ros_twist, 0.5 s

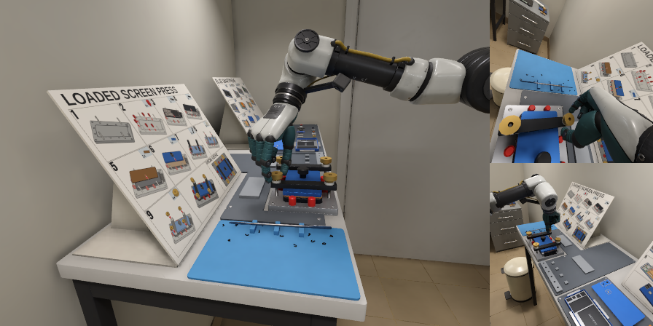R 684 -315 60, 0 0 -100, 68 73 0, 19, tips 15 23 124, 15 71 126, 6 43 74, -10 40 66, -21 39 59. Base. Camera 719 171 240, 5 -95 -31, -100 -4 -6

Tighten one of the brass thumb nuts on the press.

twist: {linear: {x: -0.001, y: 0.001, z: 0.000}, angular: {x: 0.00, y: 0.01, z: -0.07}}
gripper: {position: 0.009}
thumb: {thumb_x: 0.000, thumb_y: 0.013, thumb_z: 0.000}
index: {index_x: 0.000, index_y: -0.016, index_z: -0.001}
middle: {middle_x: 0.000, middle_y: 0.000, middle_z: 0.000}
ring: {ring_x: 0.000, ring_y: 0.000, ring_z: 0.000}
little: {little_x: 0.000, little_y: 0.000, little_z: 0.000}
cmd_vel: {linear: {x: 0.000, y: 0.000}, angular: {z: 0.000}}
